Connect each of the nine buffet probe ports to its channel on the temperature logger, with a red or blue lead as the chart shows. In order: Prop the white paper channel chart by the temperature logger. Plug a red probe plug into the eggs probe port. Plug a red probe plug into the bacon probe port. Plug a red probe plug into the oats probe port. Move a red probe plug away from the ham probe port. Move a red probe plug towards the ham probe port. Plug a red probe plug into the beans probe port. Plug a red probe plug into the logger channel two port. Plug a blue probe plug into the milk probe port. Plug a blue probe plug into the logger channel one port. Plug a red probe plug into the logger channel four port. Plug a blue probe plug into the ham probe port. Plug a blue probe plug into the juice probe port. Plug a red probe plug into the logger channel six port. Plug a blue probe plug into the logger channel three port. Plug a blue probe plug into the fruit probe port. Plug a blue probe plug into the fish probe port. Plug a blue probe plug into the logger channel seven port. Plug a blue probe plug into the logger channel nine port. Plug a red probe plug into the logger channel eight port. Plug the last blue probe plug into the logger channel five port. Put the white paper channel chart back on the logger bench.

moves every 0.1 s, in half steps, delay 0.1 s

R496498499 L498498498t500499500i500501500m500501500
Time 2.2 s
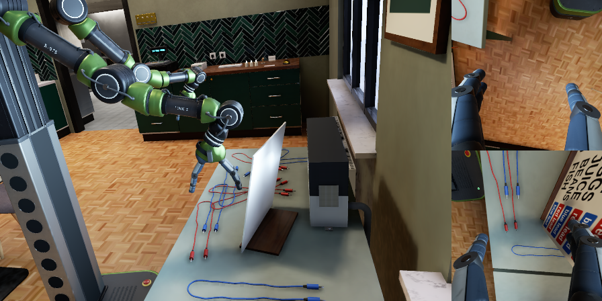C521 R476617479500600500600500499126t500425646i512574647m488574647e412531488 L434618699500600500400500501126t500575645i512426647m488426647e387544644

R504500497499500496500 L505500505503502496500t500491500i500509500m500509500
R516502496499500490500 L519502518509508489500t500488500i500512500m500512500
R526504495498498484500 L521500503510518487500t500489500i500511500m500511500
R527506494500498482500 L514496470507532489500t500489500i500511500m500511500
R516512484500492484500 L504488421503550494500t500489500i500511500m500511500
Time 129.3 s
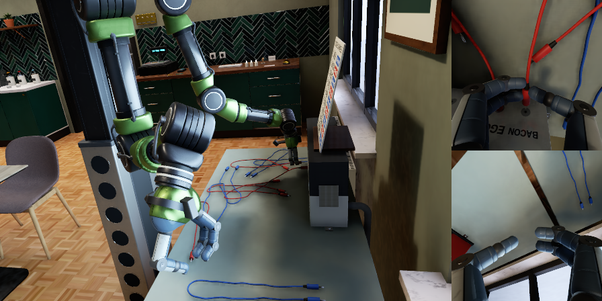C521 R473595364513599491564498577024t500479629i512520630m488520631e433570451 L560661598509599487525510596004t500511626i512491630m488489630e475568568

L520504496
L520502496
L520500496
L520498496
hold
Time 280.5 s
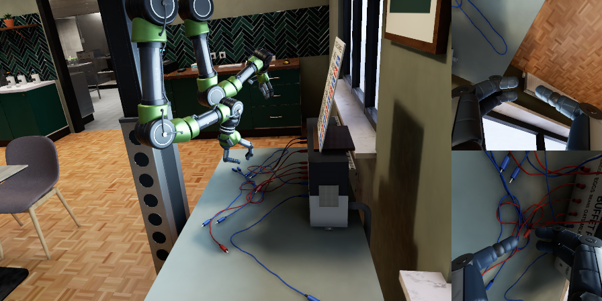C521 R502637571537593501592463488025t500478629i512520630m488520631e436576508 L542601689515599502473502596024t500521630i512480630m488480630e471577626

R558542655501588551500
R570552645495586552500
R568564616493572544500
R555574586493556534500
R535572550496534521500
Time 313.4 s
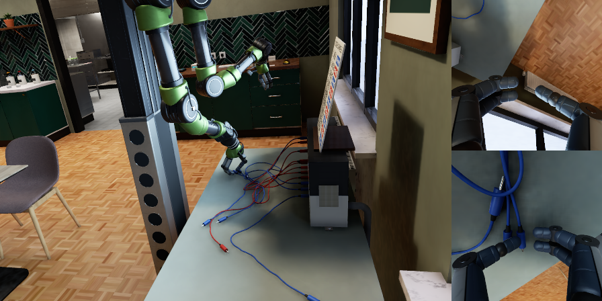C521 R488667606487599506419493442017t500483629i512517631m488517631e450564527 L542589689515599502473502596024t500521630i512480630m488480630e471565626

R489506486500486500500
R488506484500484500500t500499502
R488506484500484500500
R488506484498484500500
R488508484498486500500
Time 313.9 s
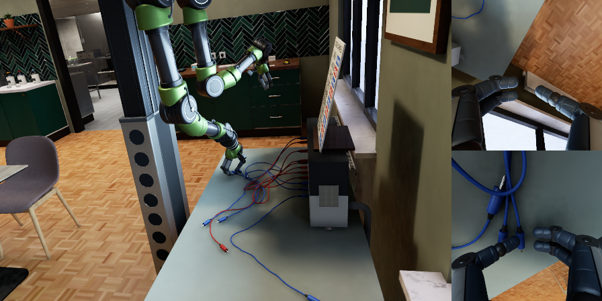C521 R487667605487599505425494435018t500482629i512517631m488517631e449565525 L542589689515599502473502596024t500521630i512480630m488480630e471565626

R490510484498486500500
R492518483
R493524485498494502500
R493524485
hold
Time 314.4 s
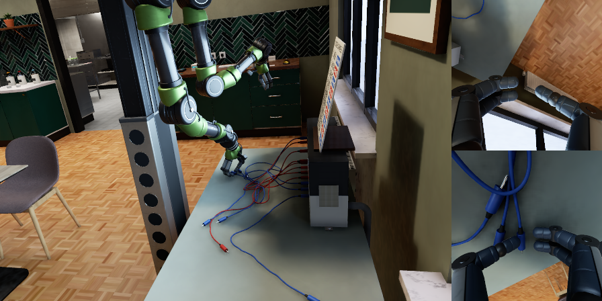C521 R487669604487599504429494429018t500482629i512517631m488517631e449565525 L542589689515599502473502596024t500521630i512480630m488480630e471565626

hold
Rt500498503
hold
Rt500497504i500500499
Rt500503502i500495500m500494500
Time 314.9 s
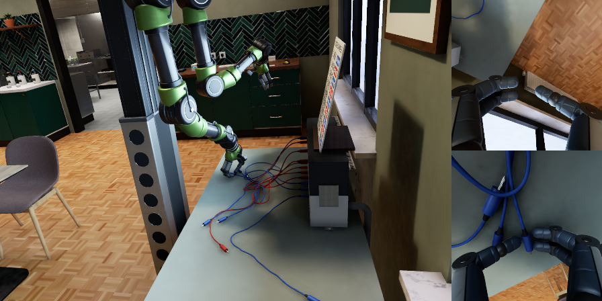C521 R487669604487599504430494429017t500483628i512517631m488517631e449565525 L542589689516599502473502596024t500521630i512480630m488480630e471565626

hold
Rt500503501i500495500m500494499
Rt500498502i500495500m500499499
Ri500498500
Rt500503499i500498499m500495498
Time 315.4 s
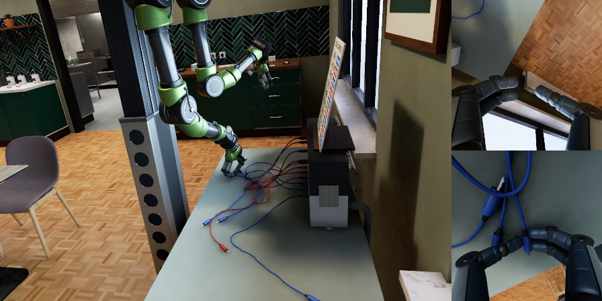C521 R487669604487599504430494429009t500486627i512511630m488513631e449565525 L542589689515599502473502596024t500521630i512480630m488480630e471565626

Rt500509496i500494497m500491496
Rt500513493i500491495m500488494
Rt500511494
hold
Rt500510495
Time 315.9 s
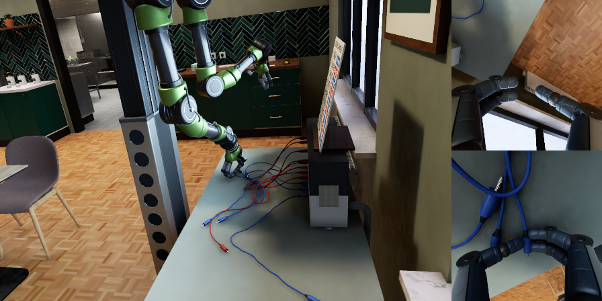C521 R486670603487599504430493429005t500489626i512510628m488511630e449565525 L542589689515599502473502596024t500521630i512480630m488480630e471565626

Ri500492497
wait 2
R496506493
R496504493
R496502493
R497500495
R497498495
R497496495
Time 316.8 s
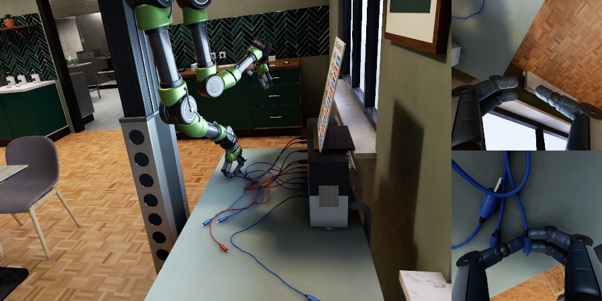C521 R486670603486599503430493429005t500489626i512510629m488511630e449565525 L542589689515599502473502596024t500521630i512480630m488480630e471565626

R497492497
R498484498t500508496i500493496m500491494
R498464498t500505498i500494497m500493496
R502442498500502500500
R518422490500518500500
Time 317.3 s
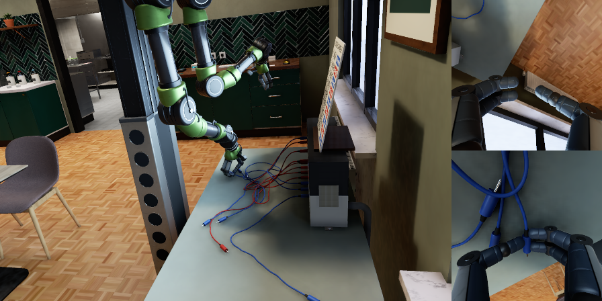C521 R486667603486599503430493429005t500489627i512511630m488511630e448565523 L542589689515599502473502596024t500521630i512480630m488480630e471565626

R542408479500540500500t500507497m500492496
R571402466498566502500
R591400458497586503500t500509495i500492496m500491495
R603402453497598503500t500510494i500491495m500490494
R606408451497604503500t500511493i500490494m500489493
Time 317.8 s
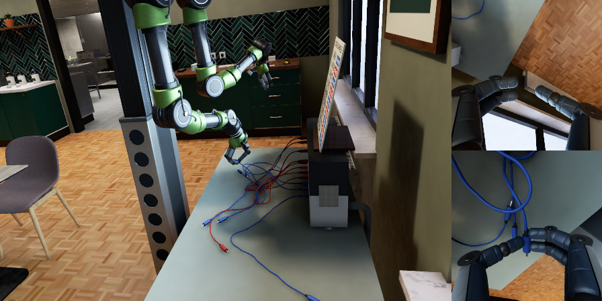C521 R495650598486599507412491453005t500489627i512511630m488511630e445565517 L542589689516599502473502596024t500521630i512480630m488480630e471565626

R604416451498606502500m500489494
R601424454498606502500
R597432457498606502500
R595440457498606502500
R591448458498606502500
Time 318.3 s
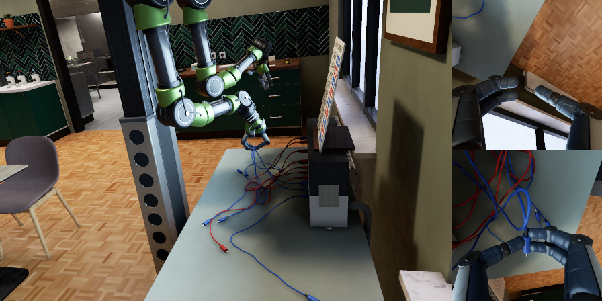C521 R518632589492599515405488530004t500489627i512511630m488511630e450565522 L542589689515599502473502596024t500521630i512480630m488480630e471565626

R587458459501606504500
R582466462501606504500
R578474463500606502500
R574482466502604502500
R571490466502604502500
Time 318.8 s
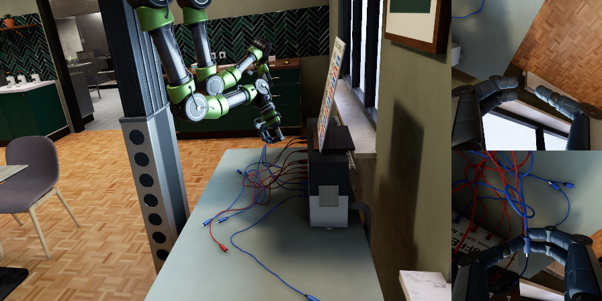C521 R534625582501598519444485582004t500489627i512511630m488511630e459563529 L542589689515599502473502596024t500521630i512480630m488480630e471565626

R563498470502600502500
R558504473502592502500
R554514476502570500500
R551522481500546500500t500507497i500492496m500492496
R548526484500524500500i500493496
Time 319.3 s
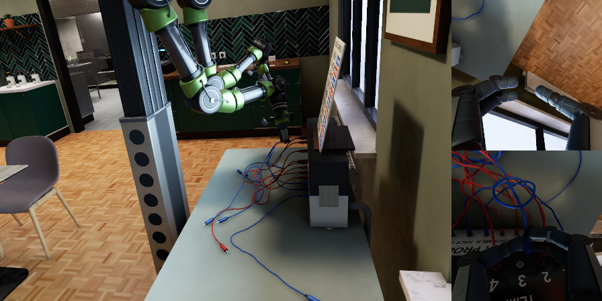C521 R548625576512598517506483598004t500489627i512511630m488511630e472559535 L542589689515599502473502596024t500521630i512480630m488480630e471565626

R541524489
R529516492
R517510494
R507504496
hold
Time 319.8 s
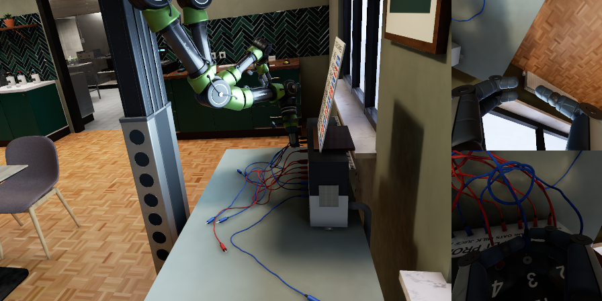C521 R556630574513598515516483597005t500488627i512511630m488511631e479556537 L542589689515599502473502596024t500521630i512480630m488480630e471565626

R500500498
hold
hold
hold
hold
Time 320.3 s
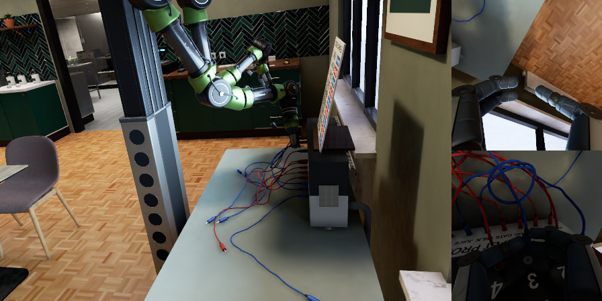C521 R556630574514598515516483597005t500488627i512511630m488511631e479556538 L542589689515599502473502596024t500521630i512480630m488480630e471565626

R505502497501496504500
R513504493501492506500
R519502492502492508500
R519500492
R519500494
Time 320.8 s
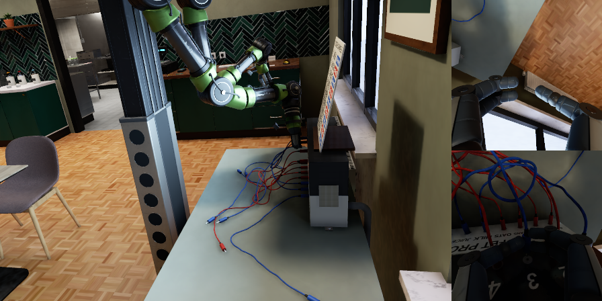C521 R558631574511598516514483598005t500488627i512511630m488511631e482554538 L542589689515599502473502596024t500521630i512480630m488480630e471565626

R520498496
R515498495
Rt500509495i500491495
Rt500510494i500490494m500490495
Rt500512492i500489493
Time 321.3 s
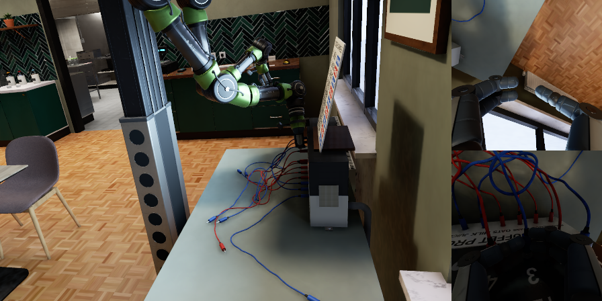C521 R561631573509598516513483598005t500489627i512511630m488511631e485552539 L542589689516599502473502596024t500521630i512480630m488480630e471565626

Rt500511493m500489495
hold
R502498498t500512492i500488492m500488493
R509498496t500513491i500487491m500486492
R518496496t500514491i500486491
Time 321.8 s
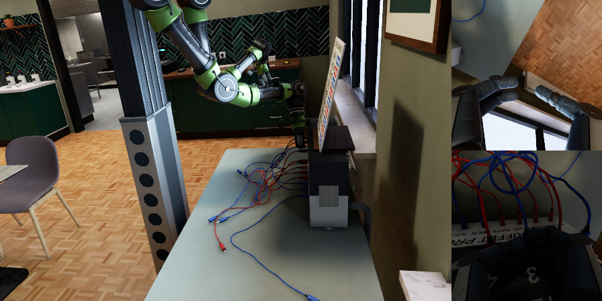C521 R561631573509598516513483598004t500489627i512511630m488511631e486552539 L542589689515599502473502596024t500521630i512480630m488480630e471565626

R525494495
R531494493t500513492
R531494493
R527492494t500513491i500487492m500486491
R528492496
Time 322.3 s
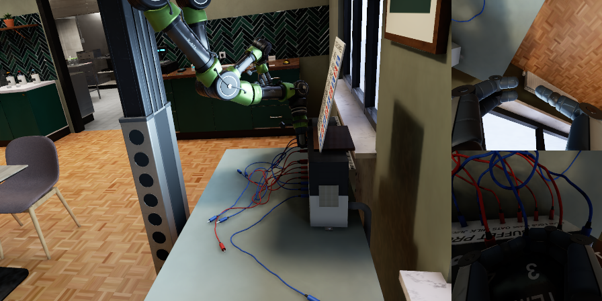C521 R563631573508598516513483598004t500490626i512511630m488511631e488550540 L541589689516599502473502596024t500521630i512480630m488480630e471565626

R528494496
R528496496502500498500
R525498495
R518498496
R507500496
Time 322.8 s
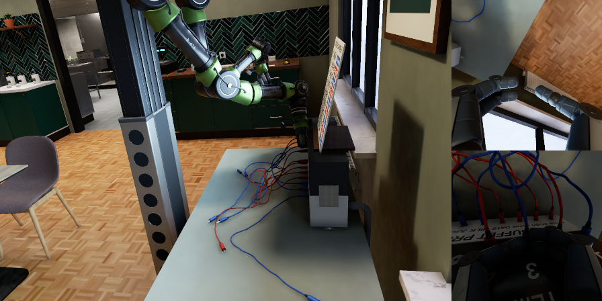C521 R563631573509598516512483598004t500490626i512511630m488511630e489550540 L541589689516599502473502596024t500521630i512480630m488480630e471565626

R500502498
R494504499
R493502497
hold
R495502497
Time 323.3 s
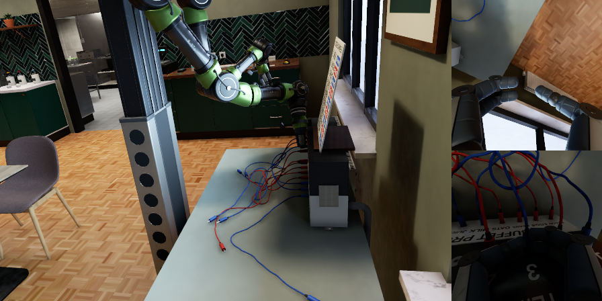C521 R563631573509598517512482598003t500490625i512511630m488511630e487552539 L542589689515599502473502596024t500521630i512480630m488480630e471565626

hold
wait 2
R498500498t500507496i500493496m500492496
Rt500499500i500499500m500499500
R498498500t500499500i500501500m500501500
Rt500498500i500503500m500502500
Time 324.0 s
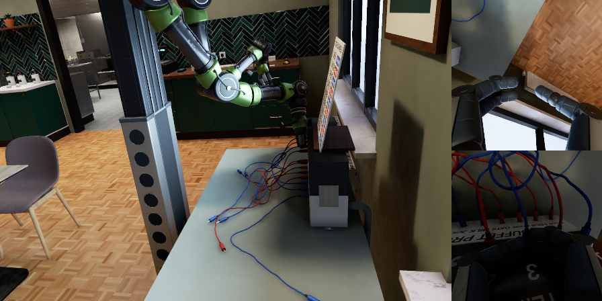C521 R563631573509598517512482598006t500488626i512511630m488512631e487552539 L542589689515599502473502596024t500521630i512480630m488480630e471565626

Rt500497500i500504500m500503500
Rt500493501i500508500m500508500
R498500498t500490503
Rt500493503
Rt500497502
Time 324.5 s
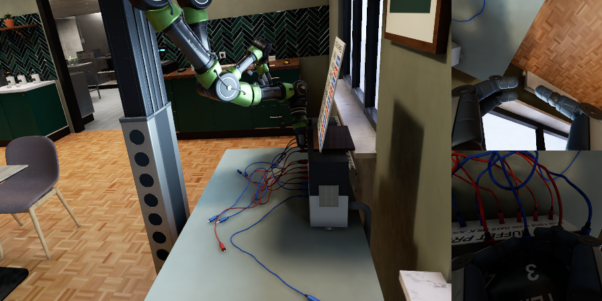C521 R563631573509598516513482598022t500480628i512519630m488519631e487552540 L542589689515599502473502596024t500521630i512480630m488480630e471565626

hold
Rt500500501
hold
Rt500499501
R496496499
R488476501
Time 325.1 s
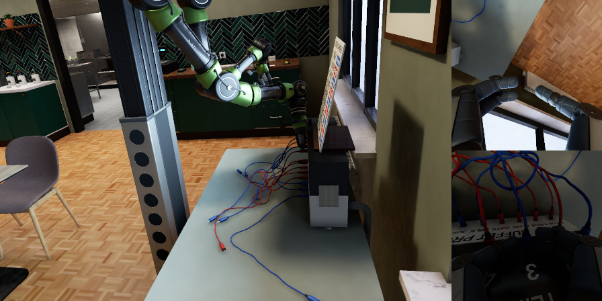C521 R563631573509598516513483598024t500479629i512520630m488520631e487552540 L542589689515599502473502596024t500521630i512480630m488480630e471565626

R476456503t500499501
R455446508500494500500
R434450514500482500500t500500499
R419472522498456498500t500501499
R412494529498430498500
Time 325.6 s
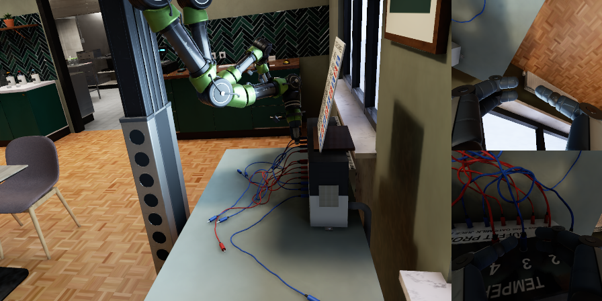C521 R554623575508598517504483598025t500479629i512520630m488520631e477557537 L542589689515599502473502596024t500521630i512480630m488480630e471565626

R409512534495410497500
R407522534495402497500
R406532537497398495500
R402538539497396495500
R399546542499396494500
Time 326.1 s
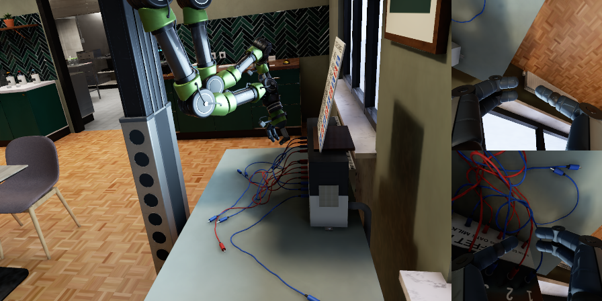C521 R538627582500599516448486584024t500479629i512520630m488520631e464562532 L542589689515599502473502596024t500521630i512480630m488480630e471565626

R397550545499396494500
R396558547501396494500
R394564551501394494500
R392572552503394493500
R393578554503396495500
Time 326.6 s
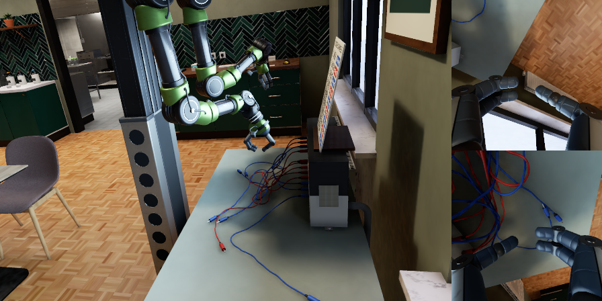C521 R517638591493599512404490528024t500479629i512520630m488520631e452565524 L542589689515599502473502596024t500521630i512480630m488480630e471565626

R397580553505402495500
R404578549505412497500
R429572534503438497500
R457560519504464499500
R479544509502484500500
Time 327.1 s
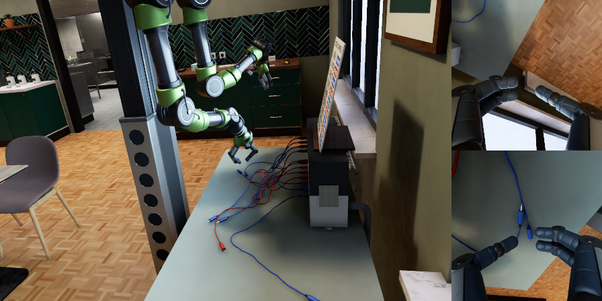C521 R498654601490599508406493467024t500479629i512520630m488520631e448565522 L542589689515599502473502596024t500521630i512480630m488480630e471565626

R490526502
R496514501
hold
hold
hold
